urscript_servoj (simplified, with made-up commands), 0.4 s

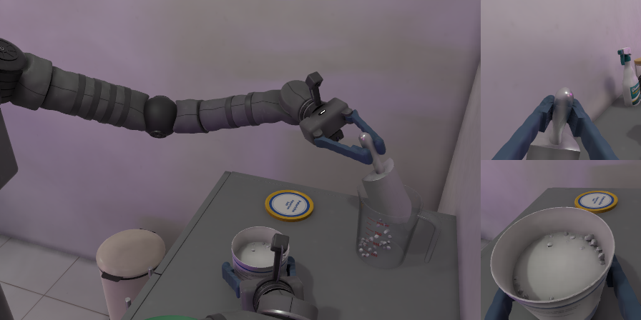R joints 69 15 -79 50 -68 81 -113, 607 71 913, -24 86 -46, 96 27 0, 108. L joints 55 29 -28 61 -76 56 -110, 794 180 1130, 58 -81 4, -73 -54 -42, 14. Camera 668 -581 1570, -13 84 -53, 99 15 0
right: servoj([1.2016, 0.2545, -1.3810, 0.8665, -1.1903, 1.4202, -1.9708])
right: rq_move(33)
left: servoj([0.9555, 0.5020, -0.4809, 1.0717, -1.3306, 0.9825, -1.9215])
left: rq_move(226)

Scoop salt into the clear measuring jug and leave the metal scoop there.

right: servoj([1.2020, 0.2544, -1.3813, 0.8675, -1.1907, 1.4193, -1.9699])
right: rq_move(43)
left: servoj([0.7352, 0.3775, -0.2077, 1.1044, -1.1249, 0.9264, -2.1942])
left: rq_move(255)
